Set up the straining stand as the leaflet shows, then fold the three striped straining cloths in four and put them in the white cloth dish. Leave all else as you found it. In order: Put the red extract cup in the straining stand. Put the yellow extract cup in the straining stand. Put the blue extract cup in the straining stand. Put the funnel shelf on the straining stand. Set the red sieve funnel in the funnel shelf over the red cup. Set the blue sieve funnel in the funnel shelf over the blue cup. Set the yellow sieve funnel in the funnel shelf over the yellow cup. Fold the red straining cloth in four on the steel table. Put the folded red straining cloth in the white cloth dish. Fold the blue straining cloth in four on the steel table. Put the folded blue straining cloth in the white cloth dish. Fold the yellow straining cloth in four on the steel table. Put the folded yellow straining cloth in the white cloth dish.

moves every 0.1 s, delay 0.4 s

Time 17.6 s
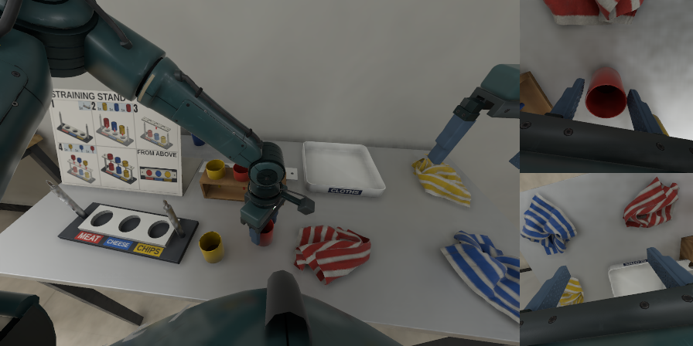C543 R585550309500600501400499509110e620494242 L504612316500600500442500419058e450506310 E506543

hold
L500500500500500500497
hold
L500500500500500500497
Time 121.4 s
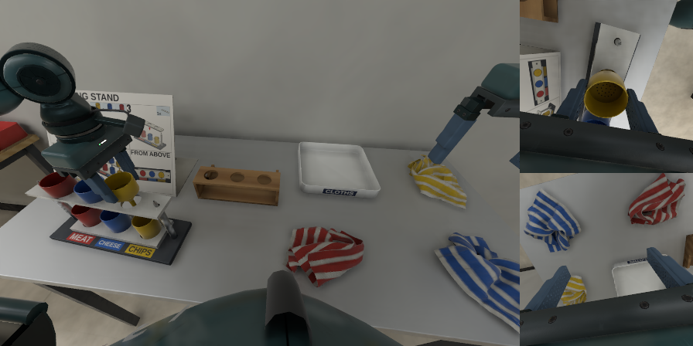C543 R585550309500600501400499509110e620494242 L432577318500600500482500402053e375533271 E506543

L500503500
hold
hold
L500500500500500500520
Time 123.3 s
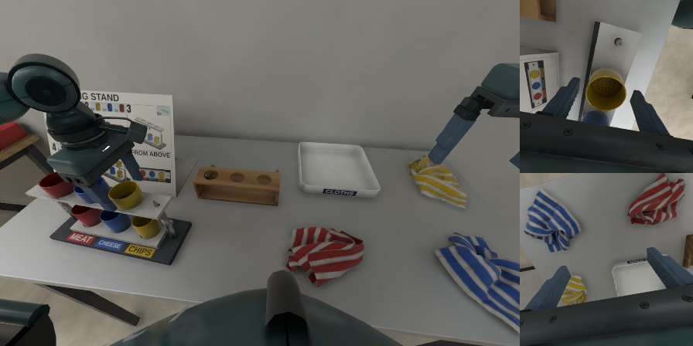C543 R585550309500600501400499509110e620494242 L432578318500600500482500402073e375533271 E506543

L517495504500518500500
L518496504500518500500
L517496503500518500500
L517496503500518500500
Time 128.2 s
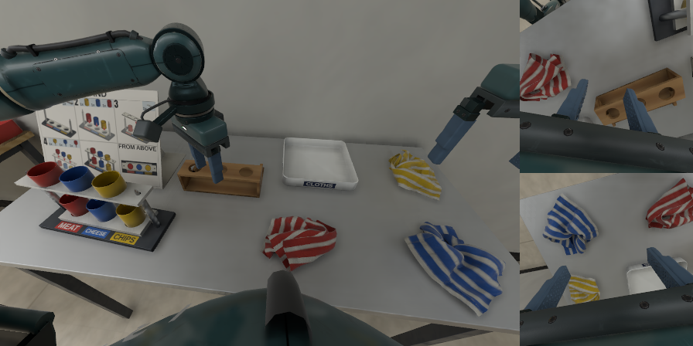C543 R585550309500600501400499509110e620494242 L475572326500600500430500571052e404527305 E506543

B490479500
B493484500
B495489500
hold
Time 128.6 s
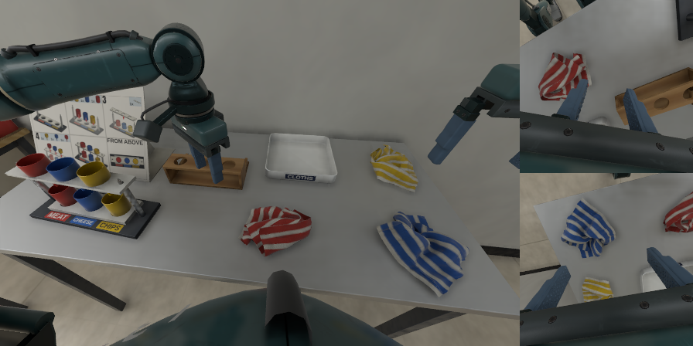C543 R585550309499600501400499509110e620494242 L475572326500600500430500571052e404527305 E506543

hold
hold
hold
hold
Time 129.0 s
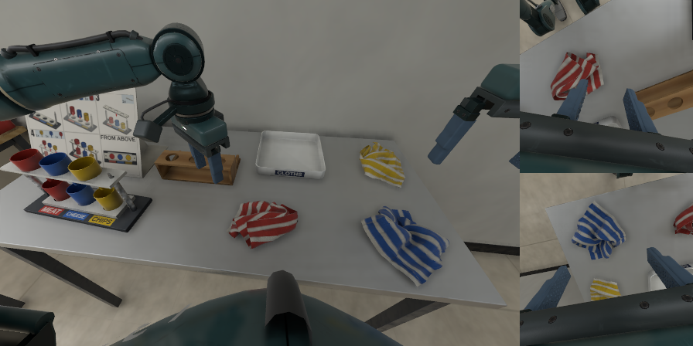C543 R585550309499600501400499509110e620494242 L475572326500600500430500571052e404527305 E506543

hold
E491500
E480500
E475500
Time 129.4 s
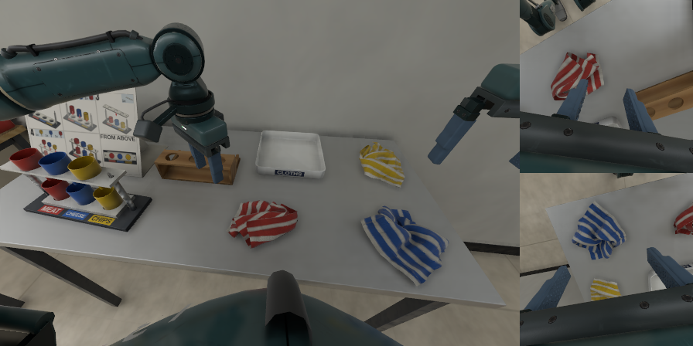C543 R585550309500600501400499509110e620494242 L475572326500600500430500571052e404527305 E506543

E481500
hold
hold
hold
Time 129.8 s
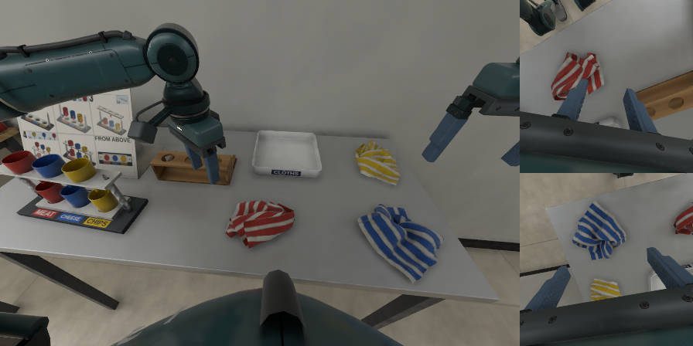C543 R583550312500600501400499506110e620494246 L472572325500600500427500569052e402527301 E504543

hold
hold
hold
hold
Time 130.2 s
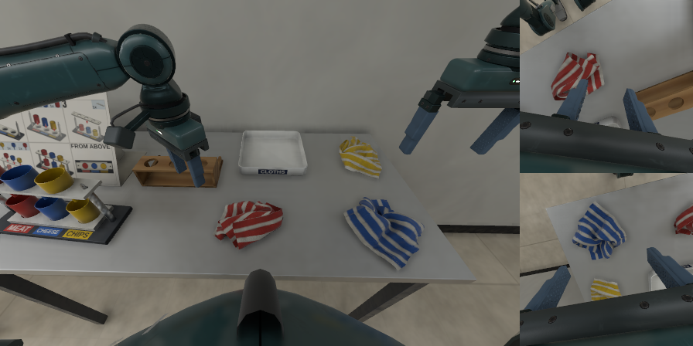C543 R577550317499600501400499500110e618494254 L466572323500600500423500564052e397527295 E500543

R499500500500500501500
R496500500501501502500
R493500500502502504500e501500496
R490499500503503507500e502500494
R487498501504504509500e503501492
R483497501504506511500e504502491
R480496501505507514500e505503489
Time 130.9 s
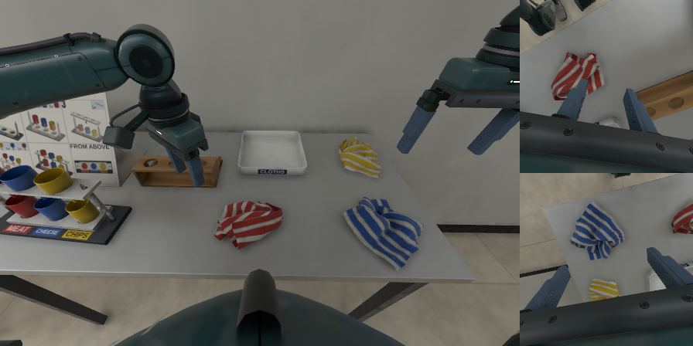C543 R576550317497600502400497501110e619494254 L466572323500600500423500564052e397527295 E500543

R478494501506508516500e505503487
R475491501505509518500e506504487
R472487502505510521500e506505486
R471483503506511523500e507507485
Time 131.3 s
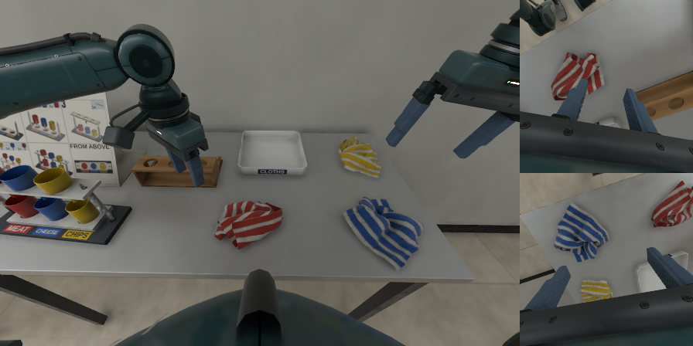C543 R569549317483598508402482508110e620494251 L466572323500600500423500564052e397527295 E500543

R471479503505513525500e507508484
R472474503504514527500e507509484
R473470503503515529500e508511484
R476465504502516531500e508512484
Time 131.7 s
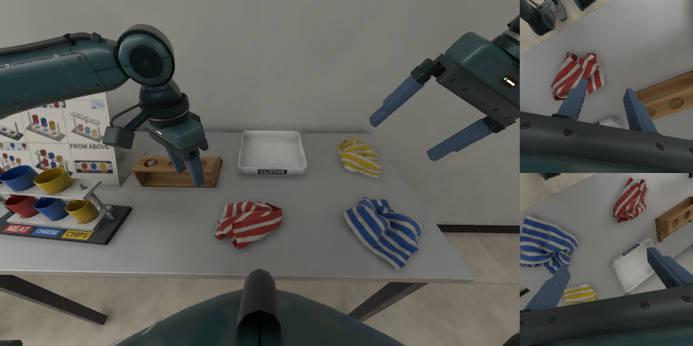C543 R558544318457588521414453518110e622496245 L466572323500600500423500564052e397527295 E500543

R481461504501516533500e508514484
R486458505500517535500e509516485
R492457505498518537500e509517486
R501457506496518538500e509519487
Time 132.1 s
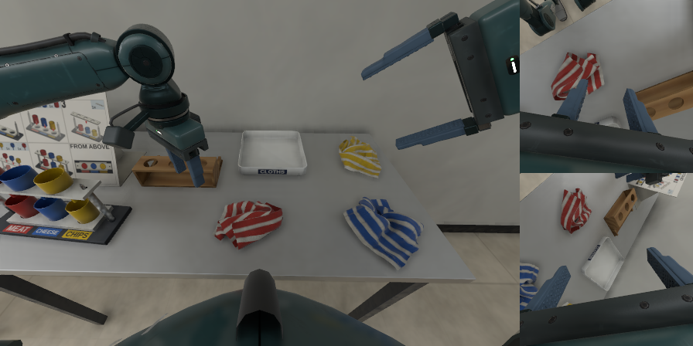C543 R546532320431562538446421531110e625499238 L466572323500600500423500564052e397527295 E500543

R510457507494518540500e509522489
R520459509492518542500
R530463511490518545500
R538471513487517546500e510530500
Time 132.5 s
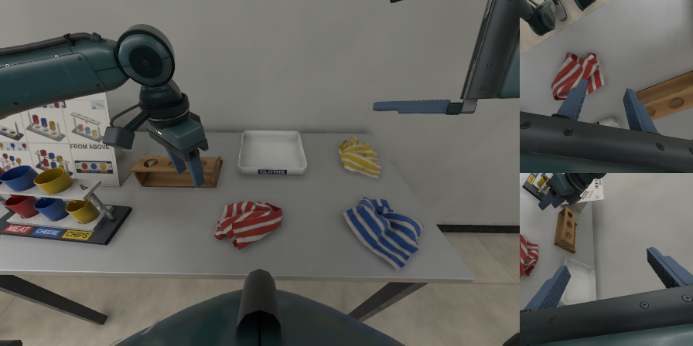C543 R541513322421521557504408540110e629506231 L466572323500600500423500564052e397527295 E500543

R545481516484516548500
R549494520481515549500e509534512
R548508522477513550500e508536519
R539523525473510550500e505533527
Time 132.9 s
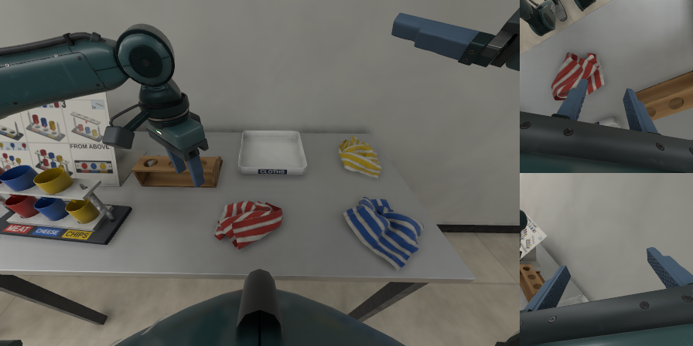C543 R551496326439482577569441541110e633516227 L466572323500600500423500564052e397527295 E500543

R524538526469507549500e502530535
R507551525464503547500e499527540 Le500500499
R489557521461500544500e496520544
R472560514459499542500e492513546
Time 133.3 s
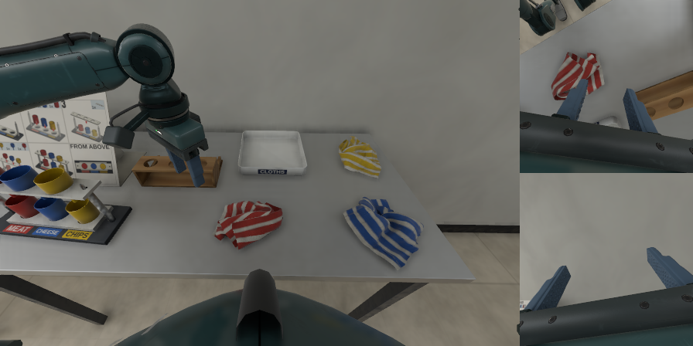C543 R572496334474478594594518531110e636531232 L466572323500600500423500564052e397527295 E500543

R463560508458500539500e490506542
R459556501457502535500e488499540
R459549495459505529500e487495536 Le500500500
R462542490462507523500e487492533
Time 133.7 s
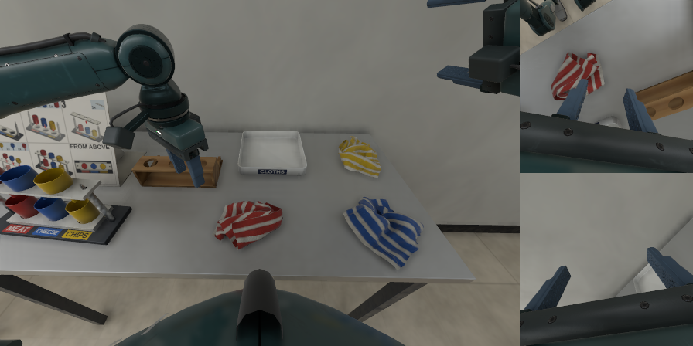C543 R571518345479518596556583497110e636542249 L466572323500600500423500564052e397527295 E500543

R466537486463509518500e486491528 Le500500500
R471532483465511514500e486489525 Le500499500
R475528482468512510500e486487522
R479524481470512506500e486486520
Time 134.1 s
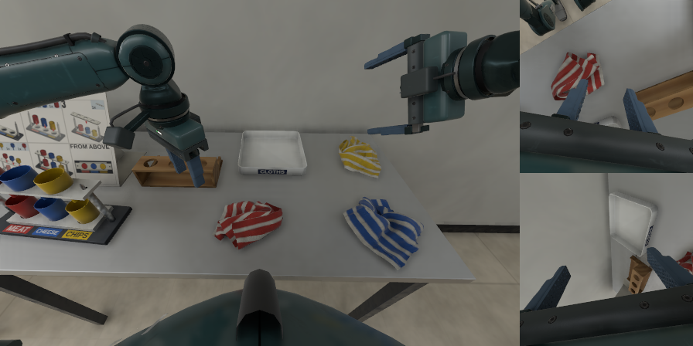C543 R553542344464559572510579440110e631543266 L466572323500600500423500564052e397526295 E500543

R484520481473512502500e486485518
R487516482476512500500e487488516
R490512483479512499500e488487513
R493510485481511497500e489486511
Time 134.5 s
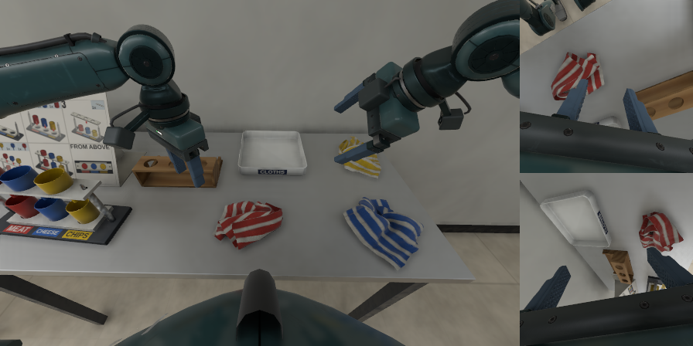C543 R541556337460582542485539409110e625538278 L466572323500600500423500564052e397526295 E500543

R495508487484510496500e491489509
R497506489487509496500e492490507
R498505491490507497500e494493505
R498503493492506497500e495493504
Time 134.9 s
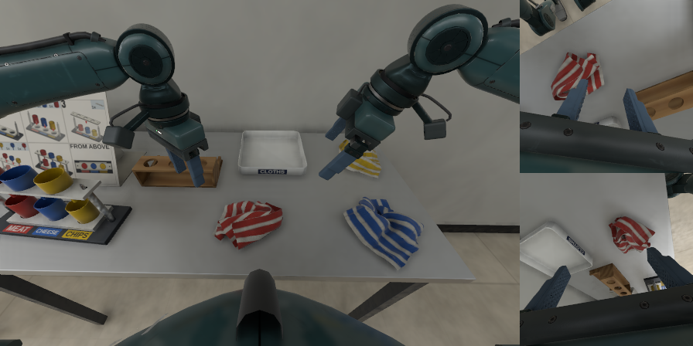C543 R536562329466592517467505406110e619532285 L466572323500600500423500564052e397526295 E500543

R499502495494504498500
R500501497497502499500
R500501499
hold
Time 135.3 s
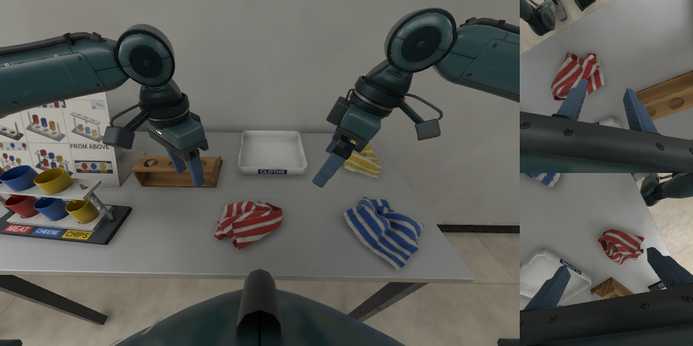C543 R534565324472596503455490411110e615527288 L466572323500600500423500564052e397526295 E500543

R500500500500500500500
hold
R500500500500500500495
R498503502500500499500
R494508504500501498489
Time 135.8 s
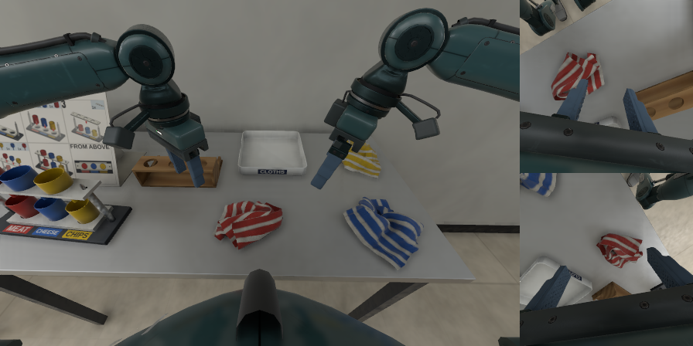C543 R534566323474597500452487413110e614526289 L466572323500600500423500564052e397526295 E500543

R491514506500501497500
R488519508500501496488
R485523510500501495500
R483524511500502495486
R484524511500502495500e478501516
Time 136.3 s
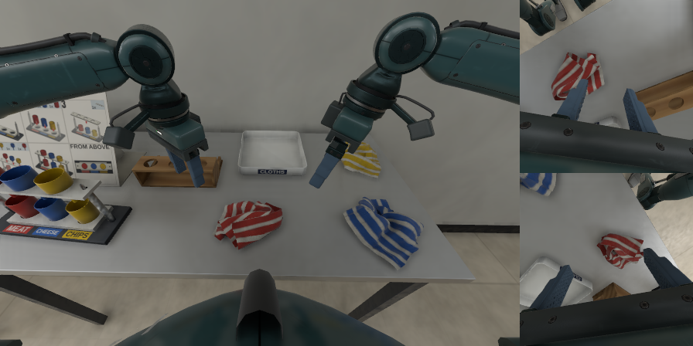C543 R533567324475597500452488413096e613526290 L466572323500600500423500564052e397526295 E500543

R484525511500501494486
R483525512500501494500
R483525511500502495487
R484524511500502495500
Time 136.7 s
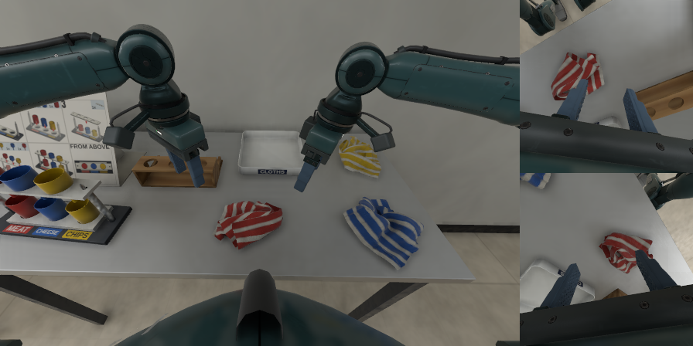C543 R527577328482598500449491414076e605528297 L466572323500600500423500564052e397526295 E500543

R485523511500501495491
R487520509500501496500
R489517507500501496496
R491512506501501497500
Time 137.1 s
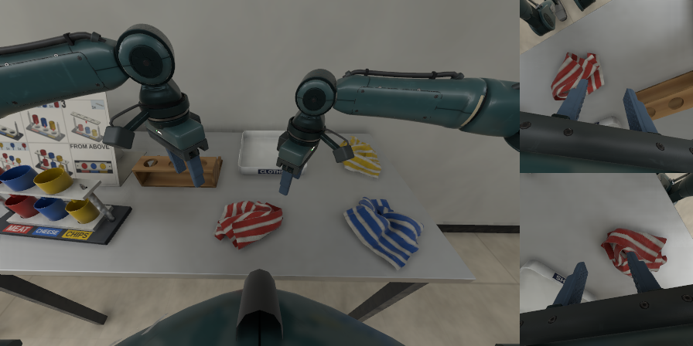C543 R519588333491600500447495416053e594530304 L466572323500600500423500564052e397526295 E500543

R494509505501501498500
R497505502
hold
R500500500
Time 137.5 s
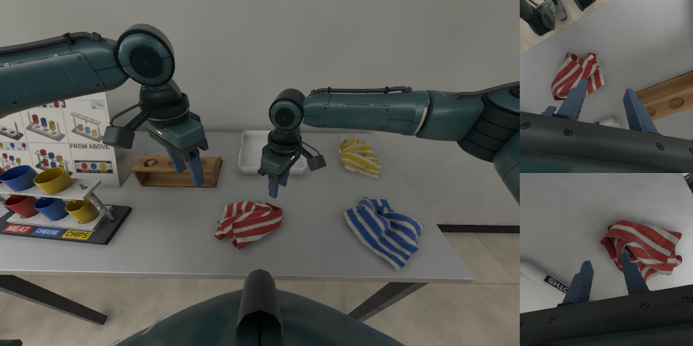C543 R513597337498600499445498417040e583534309 L466572323500600500423500564052e397526295 E500543

hold
hold
R500501501498499501500
R500502502496498502496
R500504503493497504500
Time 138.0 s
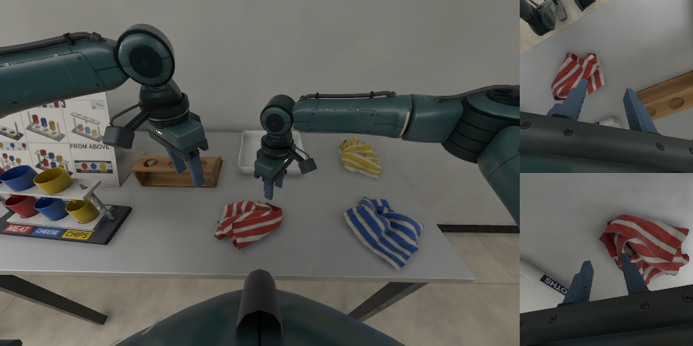C543 R511600338500600500444500417040e580535310 L466572323500600500423500564052e397526295 E500543

R500505503490495505493
R500506503488494506500
R499507504488494507497e495510502
R500507504487494507500
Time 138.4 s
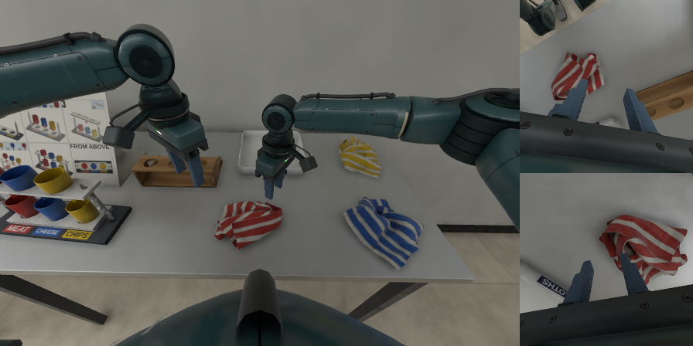C543 R511600339498600496446495416036e580536310 L466572323500600500423500564052e397526295 E500543

R500506504487494506497
R500506504487494506500
R501506505487494506497
R501507503488495506500
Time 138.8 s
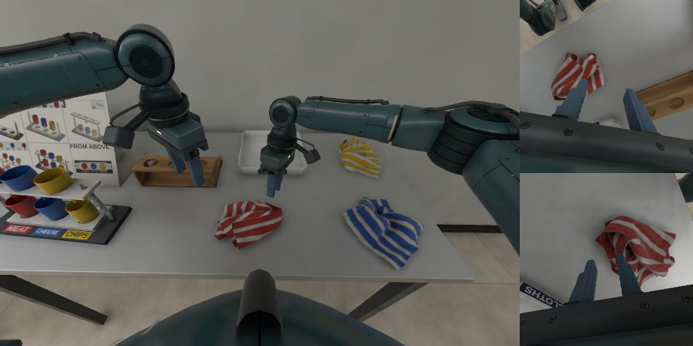C543 R511603341489597477455475414029e579541311 L466572323500600500423500564052e397526295 E500543

R500508501490495506500
R499511498493497504500
R497513494
R497513493
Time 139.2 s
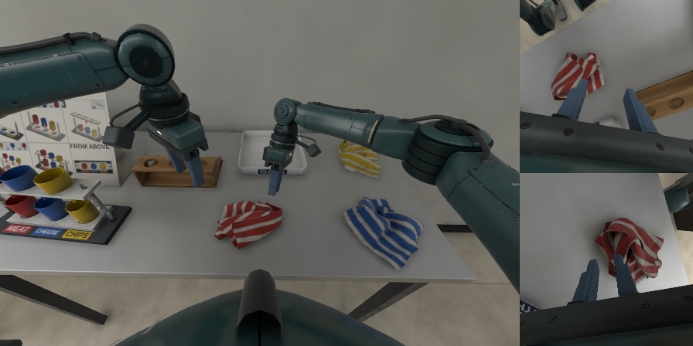C543 R512606343484589457466453418023e573547312 L466572323500600500423500564052e397526295 E500543

R498510494
R499506496
hold
hold
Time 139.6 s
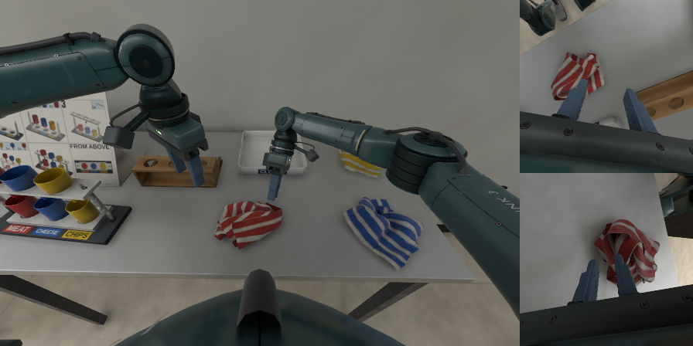C543 R511611341481583448472445422023e568553312 L466572323500600500423500564052e397526295 E500543

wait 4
R499500500
hold
hold
hold
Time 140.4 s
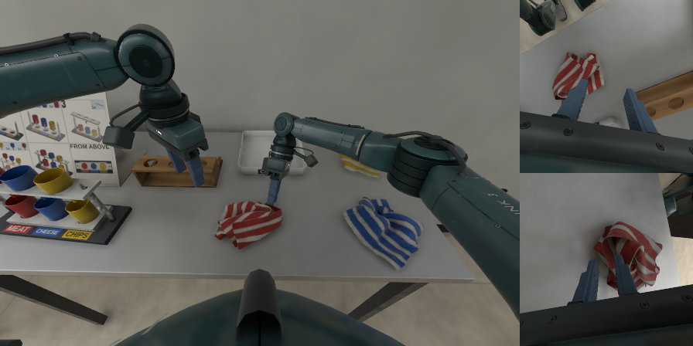C543 R510613340481584449471445421023e569554311 L466572323500600500423500564052e397526295 E500543

R499501498500499500497
R498504495
R498507493
R498508493
R498507495
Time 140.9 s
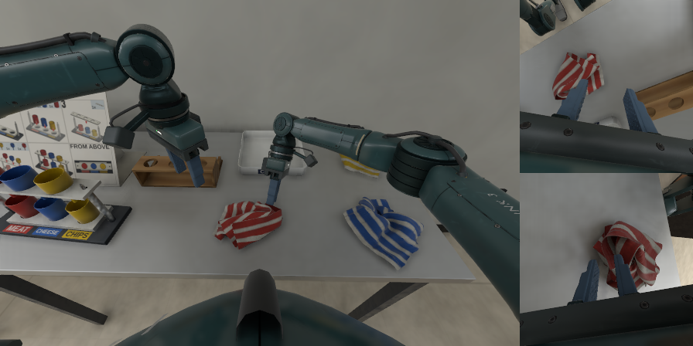C543 R510613340481584449471445421023e569554311 L466572323500600500423500564052e397526295 E500543

R499506497
hold
R500501499
hold
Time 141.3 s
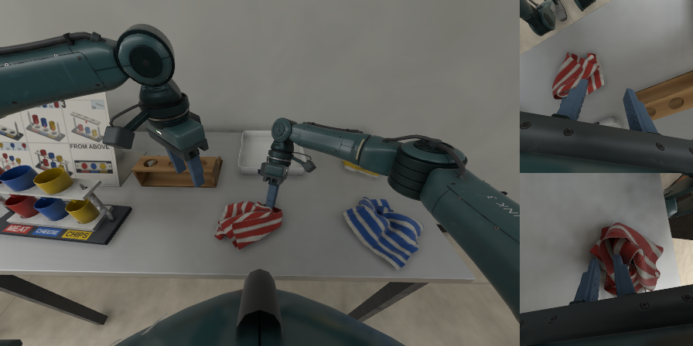C543 R509616337481584448472445421020e570556311 L466572323500600500423500564052e397526295 E500543

hold
R500500500500500500490
R500500500500500500490
R500500500500500500492
R500500500500500500495
